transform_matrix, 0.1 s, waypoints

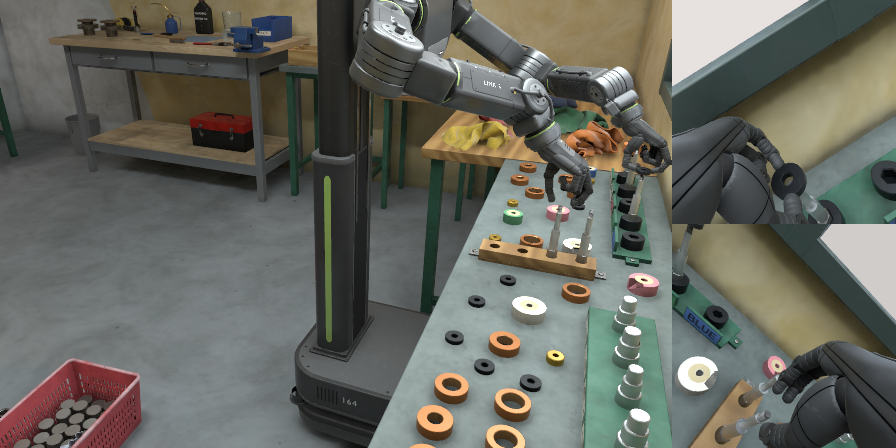R 458 -294 151, 0 0 -100, 100 -1 0, 26, tips 12 20 104, 20 59 105, 5 59 105, -8 33 56, -18 33 50. L 612 -52 139, 0 -23 -97, -100 1 -1, 15, tips 14 -19 90, 15 -57 92, 6 -37 56, -8 -35 50, -18 -34 45. Base. Camera 442 -1351 563, -35 83 -43, 92 39 0
right matrix: 0.006 1.000 0.001 0.458 1.000 -0.006 0.000 -0.294 0.000 0.001 -1.000 0.151; gripper: 0.026; thumb: 0.012 0.020 0.104; index: 0.020 0.059 0.105; middle: 0.005 0.059 0.105; ring: -0.008 0.033 0.056; little: -0.018 0.033 0.050
left matrix: -0.010 -1.000 0.003 0.612 -0.974 0.009 -0.228 -0.052 0.228 -0.005 -0.974 0.139; gripper: 0.015; thumb: 0.014 -0.019 0.090; index: 0.015 -0.057 0.092; middle: 0.006 -0.037 0.056; ring: -0.008 -0.035 0.050; little: -0.018 -0.034 0.045
base: 0.000 0.000 0.000

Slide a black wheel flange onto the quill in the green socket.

right matrix: 0.001 1.000 0.004 0.458 1.000 -0.001 -0.001 -0.294 -0.001 0.004 -1.000 0.151; gripper: 0.027; thumb: 0.012 0.019 0.104; middle: 0.005 0.057 0.105; ring: -0.008 0.033 0.055; little: -0.017 0.033 0.050
left matrix: -0.010 -1.000 0.006 0.611 -0.975 0.008 -0.222 -0.051 0.222 -0.008 -0.975 0.104; gripper: 0.013; thumb: 0.014 -0.020 0.090; index: 0.015 -0.053 0.091; little: -0.017 -0.034 0.045
